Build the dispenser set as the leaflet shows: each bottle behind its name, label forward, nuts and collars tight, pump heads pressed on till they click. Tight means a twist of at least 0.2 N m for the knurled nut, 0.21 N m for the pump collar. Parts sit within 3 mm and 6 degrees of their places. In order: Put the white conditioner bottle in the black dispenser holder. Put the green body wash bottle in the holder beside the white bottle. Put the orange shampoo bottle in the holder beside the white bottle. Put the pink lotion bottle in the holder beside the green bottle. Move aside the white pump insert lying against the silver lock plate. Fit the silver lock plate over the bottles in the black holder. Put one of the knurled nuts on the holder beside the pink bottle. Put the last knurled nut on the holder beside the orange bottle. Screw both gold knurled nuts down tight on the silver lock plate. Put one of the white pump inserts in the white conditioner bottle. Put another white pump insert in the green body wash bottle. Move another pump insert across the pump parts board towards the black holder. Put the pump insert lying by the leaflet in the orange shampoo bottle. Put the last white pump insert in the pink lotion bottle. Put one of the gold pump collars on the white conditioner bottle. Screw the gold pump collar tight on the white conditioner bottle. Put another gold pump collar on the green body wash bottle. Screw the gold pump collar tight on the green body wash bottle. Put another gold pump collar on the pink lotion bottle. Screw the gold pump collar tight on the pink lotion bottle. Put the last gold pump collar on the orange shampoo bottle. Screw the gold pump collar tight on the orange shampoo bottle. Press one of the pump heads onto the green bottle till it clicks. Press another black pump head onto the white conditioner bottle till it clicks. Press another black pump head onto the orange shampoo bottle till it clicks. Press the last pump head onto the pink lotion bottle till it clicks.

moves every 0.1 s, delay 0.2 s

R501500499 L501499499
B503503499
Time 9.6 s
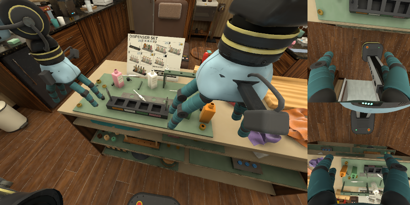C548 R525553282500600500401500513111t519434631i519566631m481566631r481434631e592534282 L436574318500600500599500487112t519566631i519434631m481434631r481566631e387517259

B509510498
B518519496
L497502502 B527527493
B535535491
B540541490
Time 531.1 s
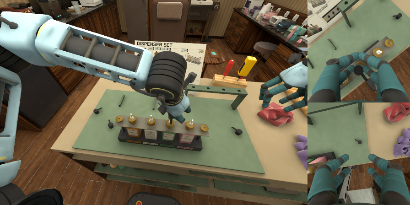C548 R598576314500600500596500471043t518470631i519530631m481530631r481470631e621537243 L518586314525590536569510428000t519505628i519495628m481483631r481517630e429523300

L498504499
L498499499
hold
hold
L499500499
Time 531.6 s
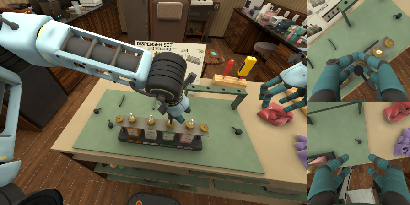C548 R598576314500600500596500471043t518470631i519530631m481530631r481470631e621537243 L518586314525590536569510428000t519505628i519495628m481483631r481517630e429523301

hold
hold
L499498499
L499497499
hold
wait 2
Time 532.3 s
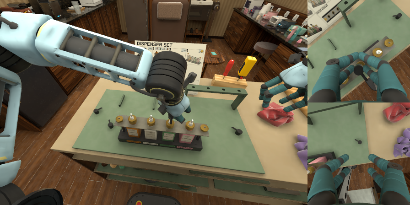C548 R598576314500600500596500471043t518470631i519530631m481530631r481470631e621537243 L518586314525590536569510428000t519505628i519495628m481483631r481517630e429522300

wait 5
L499499498500501501500
L500500497
L500501497
hold
L499502498
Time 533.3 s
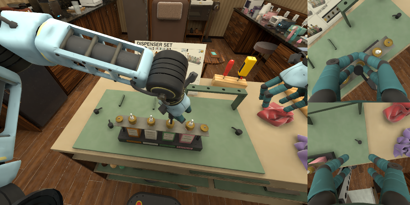C548 R598576314500600500596500471043t518470631i519530631m481530631r481470631e621537243 L518586314524590536568511428000t519505628i519495628m481483631r481517630e430522300

L498503499
L498503499
L499503499
L499504499
L499500499
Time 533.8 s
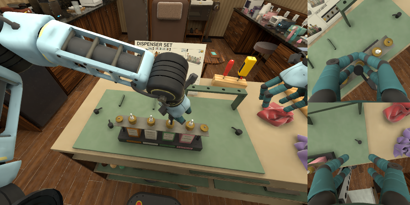C548 R598576314500600500596500471043t518470631i519530631m481530631r481470631e621537243 L518587314524590536568511428000t519505628i519495628m481483631r481517630e430523301

L498499499
hold
hold
hold
hold
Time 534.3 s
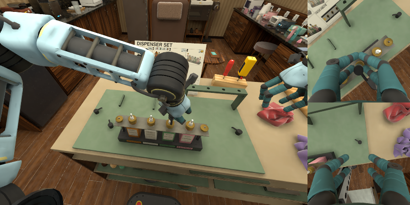C548 R598576314500600500596500471043t518470631i519530631m481530631r481470631e621537243 L518586314524590536568511427000t519505628i519495628m481483631r481517630e430523301

hold
L499498500
L499497500
L499497499
hold
hold
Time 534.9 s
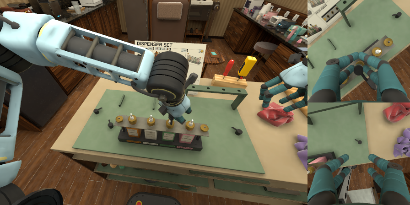C548 R598576314500600500596500471043t518470631i519530631m481530631r481470631e621537243 L518586314524590536568511428000t519505628i519495628m481483631r481517630e430522300

L499499499
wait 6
L497500500
L496500501500499499500
hold
L497501501
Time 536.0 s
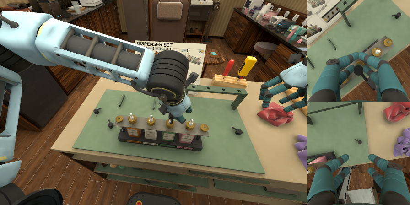C548 R598576314500600500596500471043t518470631i519530631m481530631r481470631e621537243 L518586314524590536568511428000t519505628i519495628m481483631r481517630e429523300

L498502500
L499503499
L499503499
L499503499
L499504499
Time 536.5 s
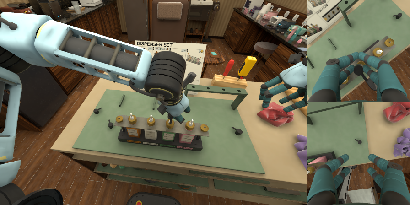C548 R598576314500600500596500471043t518470631i519530631m481530631r481470631e621537243 L518586314525590536569510428000t519505628i519495628m481483631r481517630e429523301

L499499499
hold
hold
hold
hold
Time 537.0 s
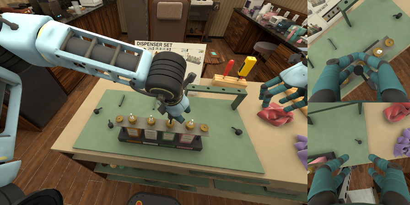C548 R598576314500600500596500471043t518470631i519530631m481530631r481470631e621537243 L518586314524590536569510428000t519505628i519495628m481483631r481517630e429523301

hold
hold
L499499499
L499497499
hold
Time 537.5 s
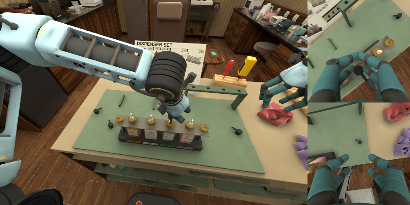C548 R598576314500600500596500471043t518470631i519530631m481530631r481470631e621537243 L518586314524590536569510428000t519505628i519495628m481483631r481517630e429523301

hold
hold
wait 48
L499499499498499500500
L499500498495498501500
L499500498493497502500
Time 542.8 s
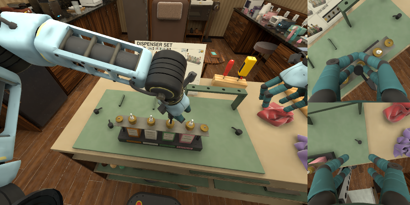C548 R598576314500600500596500471043t518470631i519530631m481530631r481470631e621537243 L518586314524590536569510428000t519505628i519495628m481483631r481517630e429523300

L499500498493497503500
L500500498495498502500
hold
hold
hold
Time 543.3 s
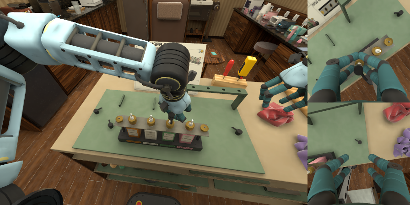C548 R598576314500600500596500471043t518470631i519530631m481530631r481470631e621537243 L518586314521593529571506430000t519505628i519495628m481483631r481517630e431524301

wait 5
L498499499
L498499500499500500500
L498500500
L498501500
L498502500
L499503499
L499503499
